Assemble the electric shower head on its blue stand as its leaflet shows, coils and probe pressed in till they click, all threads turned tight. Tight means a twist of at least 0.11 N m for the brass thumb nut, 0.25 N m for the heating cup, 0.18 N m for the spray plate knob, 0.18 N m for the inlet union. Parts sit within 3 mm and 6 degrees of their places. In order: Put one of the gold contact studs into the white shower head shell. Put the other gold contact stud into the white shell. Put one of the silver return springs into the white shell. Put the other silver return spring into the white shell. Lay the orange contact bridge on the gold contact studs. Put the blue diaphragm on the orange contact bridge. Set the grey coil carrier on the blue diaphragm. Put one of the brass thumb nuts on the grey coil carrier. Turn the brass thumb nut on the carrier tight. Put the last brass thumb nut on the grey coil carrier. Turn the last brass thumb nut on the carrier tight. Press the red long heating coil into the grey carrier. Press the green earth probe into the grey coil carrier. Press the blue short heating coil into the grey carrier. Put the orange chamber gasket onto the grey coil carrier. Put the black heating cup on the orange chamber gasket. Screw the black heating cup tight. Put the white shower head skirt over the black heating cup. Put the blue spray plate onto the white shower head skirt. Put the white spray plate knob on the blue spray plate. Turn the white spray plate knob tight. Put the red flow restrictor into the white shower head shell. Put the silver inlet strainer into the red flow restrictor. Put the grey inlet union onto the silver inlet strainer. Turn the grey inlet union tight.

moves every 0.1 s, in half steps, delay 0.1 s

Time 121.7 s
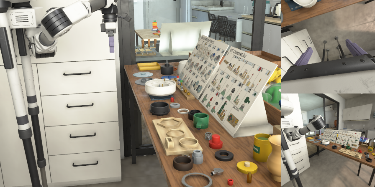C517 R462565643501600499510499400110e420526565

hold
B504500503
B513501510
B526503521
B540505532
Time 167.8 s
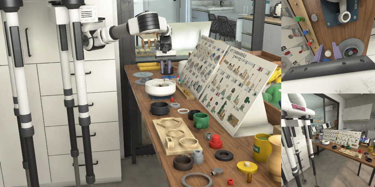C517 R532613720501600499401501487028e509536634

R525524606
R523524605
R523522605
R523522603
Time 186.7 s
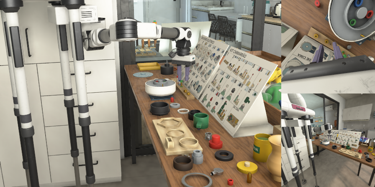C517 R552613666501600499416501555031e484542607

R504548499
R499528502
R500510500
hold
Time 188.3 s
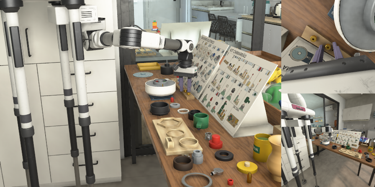C517 R553626666501600499416501554031e486548608

R500500500500500500478
hold
hold
hold
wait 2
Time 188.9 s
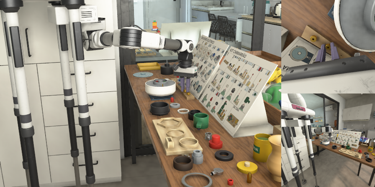C517 R553626666501600499416501554017e486548608

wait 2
R500482500
R500462500
R497432501500498500500e490472499
R492414504500492500500
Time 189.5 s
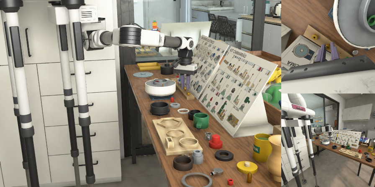C517 R552618666501600499415501553017e485545607

R475428512500480500500
R459456522500468500500
R450482529499462502500
R450490529499460502500
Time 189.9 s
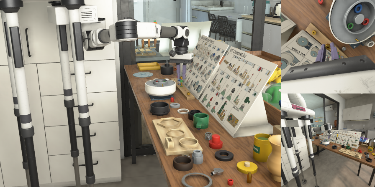C517 R545608670501600499407502536017e481539606

R450492529500460500500
R448492528500460500500
R448490528500462500500
R450492529499462502500
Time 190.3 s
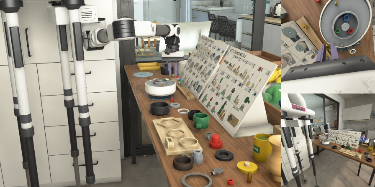C517 R533606677502600499400502505017e479538605

R455496525499466502500
R463502521500472500500
R475510512502482501500
R487514506502490501500
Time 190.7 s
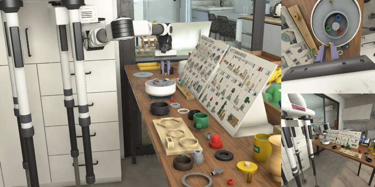C517 R527607680502600499401502489017e478539604

hold
hold
hold
R500500500
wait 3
R499502502
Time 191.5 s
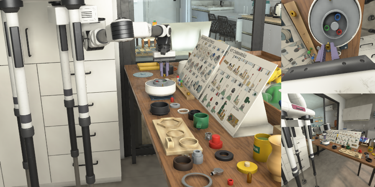C517 R527608680501600499401501487017e478540604

R499506502
R499510502
R500510500
R500510500
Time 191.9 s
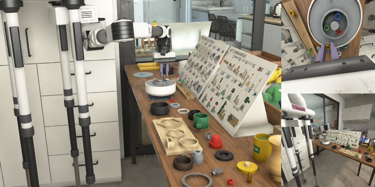C517 R526610680501600499401501487017e478540604

R500510500
R500510500
R500510500
R500510500
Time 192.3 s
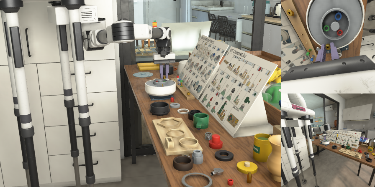C517 R527612680501600499401501487017e478541604

R500510500
R500508500
hold
hold
R500504500500522500500
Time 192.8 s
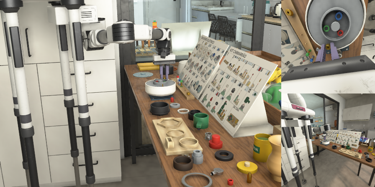C517 R527612680501600499401501487017e479542604

R500504500500546500500
R500504500500576500500
R500502500500596500500
R500502500500608500500
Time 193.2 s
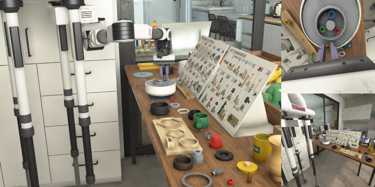C517 R527612680501600499403502525017e479539605

R500502500500610500500e501488503
R500502500500610500500
R500502500500610500500
R500502500500610500500
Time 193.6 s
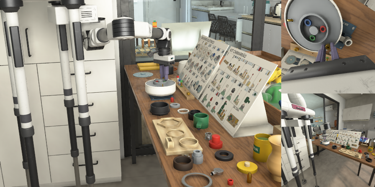C517 R527612680501600499447502585017e479536606

R500502500500610500500
R500502500501610498500
R500502500501610498500
R500502500500610500500
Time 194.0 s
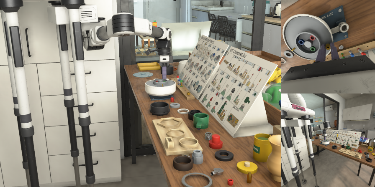C517 R527612681501600499521501598017e479532607

R498502499500608500500e497492501
R500502500500608500500e499520491
R498502499500610500500
R498502499503610499500
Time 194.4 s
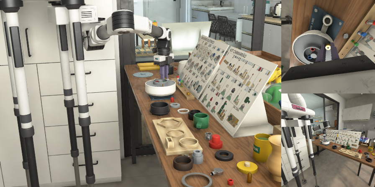C517 R527612681501600498583500556017e479532607

R498502499501606498500e497486503
R499502497500588500500
R499502497500566500510
R499502497500536500505
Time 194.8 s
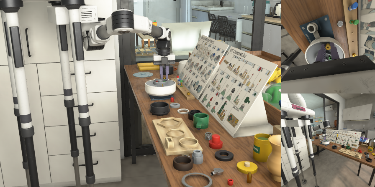C517 R527612681501600499600498492017e478529608

hold
R500500500
R499500502500500500500
hold
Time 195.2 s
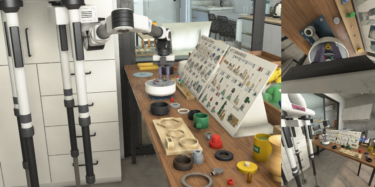C517 R526613680501600499598498481022e478529608

R500500500
hold
hold
R500500500500476500500
R500500500500448500500
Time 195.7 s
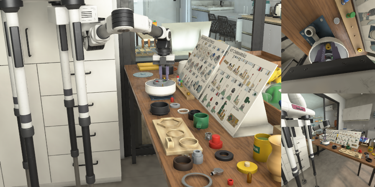C517 R526613680501600499599498486022e478529608

R500500500500418500500
R500500500500398500500
R500500500499386502500
R502500501499384502500
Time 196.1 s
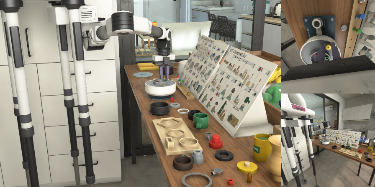C517 R526613680501600499587500550022e478533607

R502500501500382500500
R500500500500382500500e501526492
R498500499500384500500
R500500500498384499500
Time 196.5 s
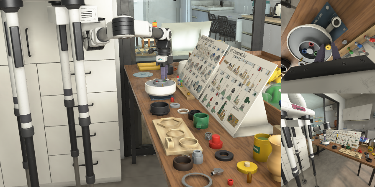C517 R526612680501600499522501597022e479538605

R500502500500384500500
R500500500500382500500
R500500500500384500500
R500500500500384500500
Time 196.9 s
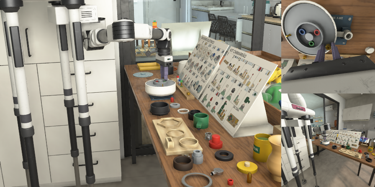C517 R526613680501600499444502583022e479541604

R500500500500384500500e499522496
R500500500500382500500
R500500500500382500500
R500500500498384499500
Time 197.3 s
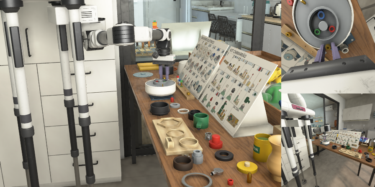C517 R526613680501600499400501505022e479544604

R500500500498384499500
R499500502499382502500
R502500501499382502500
R502500501500384500500
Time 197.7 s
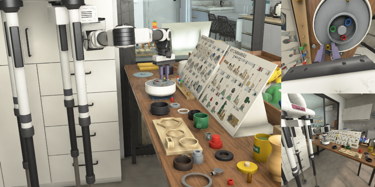C517 R526613680501600499422500438022e479546604

R500500500500384500500
R498500499500384500500e499518497
R500500500498384499500
R500500500498384499500
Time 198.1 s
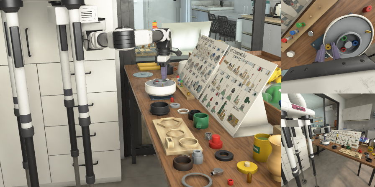C517 R526613680501600499491499400022e479549603

R500500500497382501500
R500500500499386502500
R500500500500404500500
R500500500500430500500
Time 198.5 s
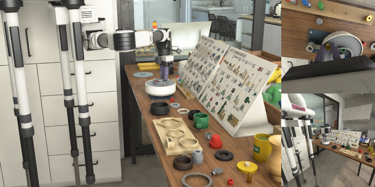C517 R526613680501600499563498422022e479551603

R500500500500460500500
hold
hold
R500500500500502500487
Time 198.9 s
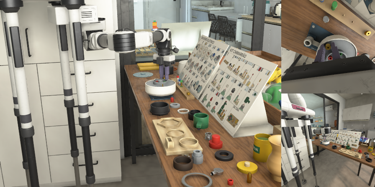C517 R527613680501600499576498435022e479551603

hold
hold
hold
hold
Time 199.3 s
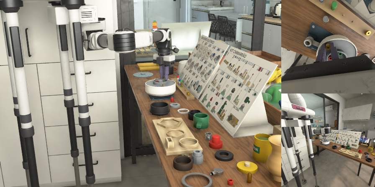C517 R526613680501600499575498434016e479551603

hold
R500500500500522500500
R500500500500548500500
R500500500500580500500e503500503
R500500500500602500500
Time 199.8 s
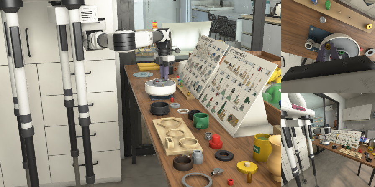C517 R526613680501600499552498415016e479551603

R500500500500614500500
R500500500500616500500
R500500500501618498500
R500500500501618498500
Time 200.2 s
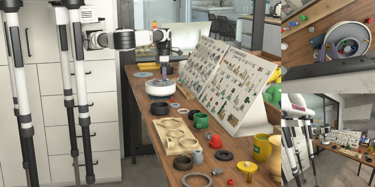C517 R526613680501600499474499403016e479549603

R500500500500616500500
R500500500502616501500
R500500500503616499500e496496499
R500500500501618498500
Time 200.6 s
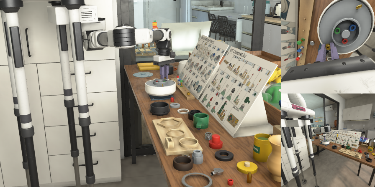C517 R526613680501600499412500453016e479546604

R500500500500618500500
R500500500500616500500
R500500500500616500500
R500500500500616500500
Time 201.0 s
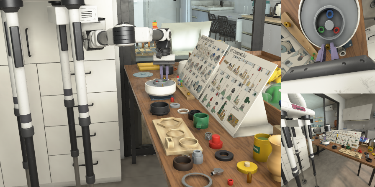C517 R527613680501600499405501532016e479544604

R500500500501618498500
R500500500501618498500
R500500500500616500500
R500500500500616500500e501492503
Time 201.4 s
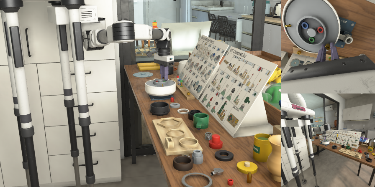C517 R527613680501600499459502591016e479540605

R500500500500618500500
R500500500500618500500
R500500500500616500500
R500500500501616498500
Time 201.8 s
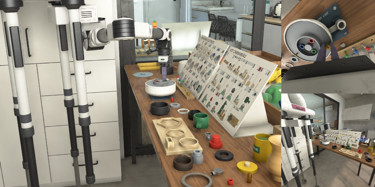C517 R527613680501600499539501592016e479537605

R498500499501616498500
R498500499500618500500
R498500499500618500500
R500500500500614500500
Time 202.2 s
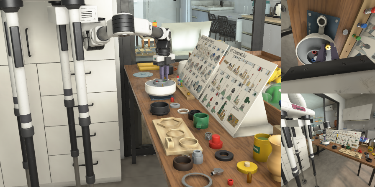C517 R527613681501600498597499524016e479532607

R500500500500594500500
R500500500500570500510
R498500499500538500506e497500497
hold
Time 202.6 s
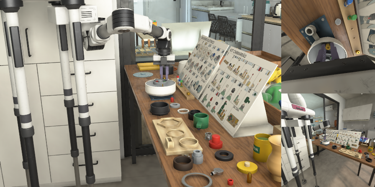C517 R527613681501600498599499483016e479530608

hold
R501500498
R503500499500500500500
hold
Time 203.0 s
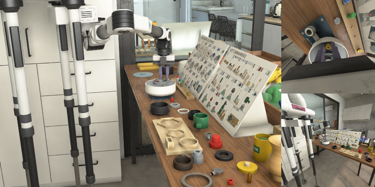C517 R526613680501600498598499483022e479530608

R500500500
hold
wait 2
R500500500500476500500
R500500500500448500500
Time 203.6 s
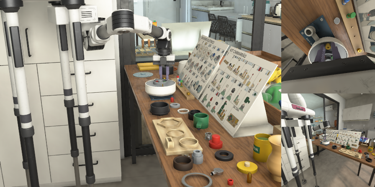C517 R526613680501600499599499488022e479531607

R500500500500418500500
R500500500500398500500
R499500502500386500500
R499500502500384500500
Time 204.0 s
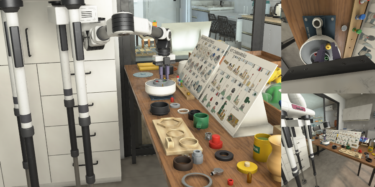C517 R526613680501600499586500552022e478534606

R500500500500384500500
R502500501500384500500e502526494
R502500501498382499500
R500500500498382499500
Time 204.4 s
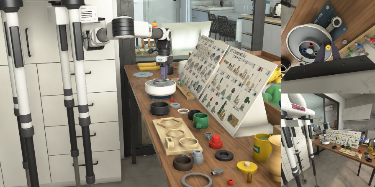C517 R527613680501600499521501598022e479538605

R498500499500382500500
R500500500499384502500
R500500500499384502500
R502500501500384500500
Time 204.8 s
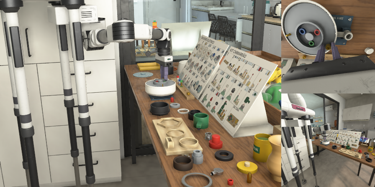C517 R527613680501600499435502576022e479541605

R500500500500384500500
R500500500500382500500e501524496
R500500500500382500500
R500502500500384500500
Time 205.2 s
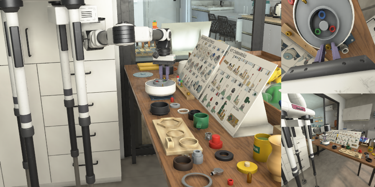C517 R527613680501600499401501514022e479545604

R500500500498384499500
R499500502498384499500
R500500500500382500500
R500500500499382502500
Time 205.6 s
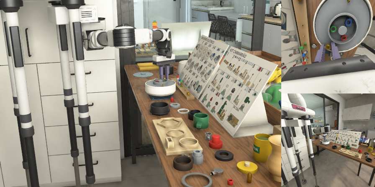C517 R526613681502600499422501437022e479547603

R500500500499384502500
R500500500500384500500
R500500500500384500500e499514497
R500500500498384499500
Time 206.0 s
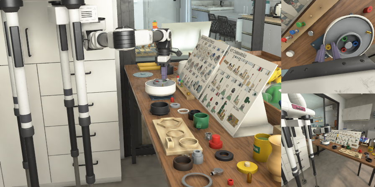C517 R526613680501600499503499400022e479549603

R500500500498382499500
R500500500500386500500
R500500500499406502500
R500500500499430502500
